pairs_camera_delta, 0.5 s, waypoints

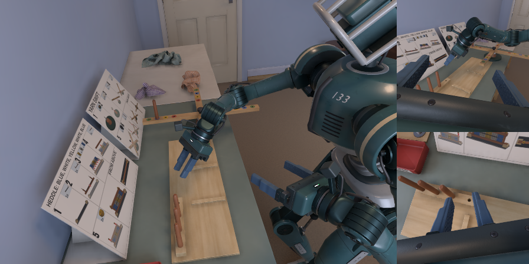R -55 123 921, -48 85 20, -51 -46 73, 32. L 177 95 677, -60 -35 72, 79 -18 58, 110. Base. Camera 786, -8 -82 -57

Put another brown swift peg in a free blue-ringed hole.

R: position x=+5 y=+57 z=-19 rotation rx=-0.2 ry=-2.1 rz=-1.5 | base forward=+0 left=+0 turn_left=+0.0
